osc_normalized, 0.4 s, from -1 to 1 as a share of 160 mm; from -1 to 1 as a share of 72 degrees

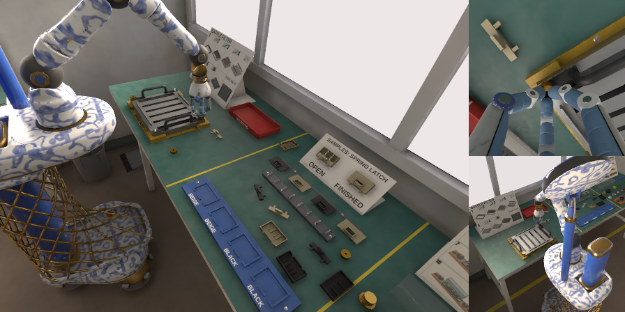R 564 -61 62, 1 0 -100, -47 88 -1, 6, tips 0 -11 146, 10 5 146, -9 6 146. Base. Camera 147 -963 677, 42 63 -66, 85 -52 6

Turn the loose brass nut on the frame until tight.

[-0.001, 0.003, 0.000, 0.009, -0.001, -0.702, 0.90, 0.000, 0.000, 0.000, 0.000, 0.000, 0.000, 0.000, 0.000, 0.000, 0.000, 0.000, 0.000]
